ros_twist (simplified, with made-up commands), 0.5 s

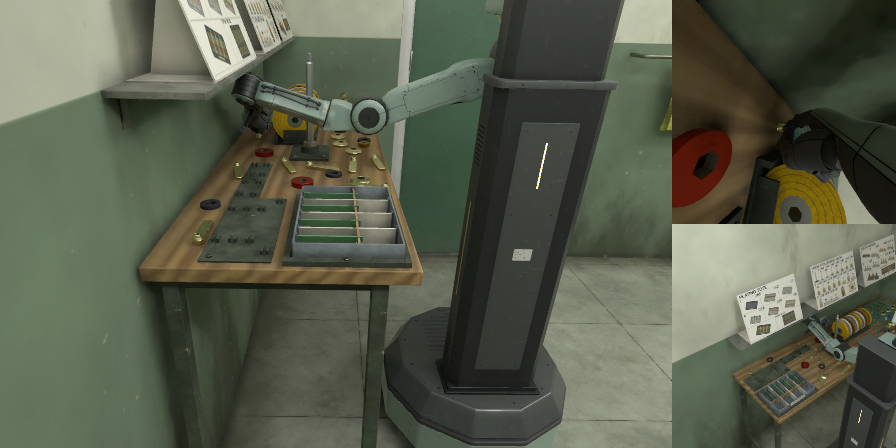R 321 672 49, 53 -59 -61, 72 69 -3, 0, tips 41 93 113, 37 132 145, 7 48 78, -14 45 71. Base. Camera -1164 485 407, 90 -2 -43, -1 -100 2

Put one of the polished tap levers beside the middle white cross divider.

twist: {linear: {x: 0.082, y: 0.002, z: 0.007}, angular: {x: -0.09, y: 0.03, z: -0.01}}
gripper: {position: 0.000}
thumb: {thumb_x: 0.000, thumb_y: 0.000, thumb_z: 0.000}
index: {index_x: 0.000, index_y: 0.000, index_z: 0.000}
middle: {middle_x: 0.000, middle_y: 0.000, middle_z: 0.000}
ring: {ring_x: 0.000, ring_y: 0.000, ring_z: 0.000}
cmd_vel: {linear: {x: 0.000, y: 0.000}, angular: {z: 0.000}}
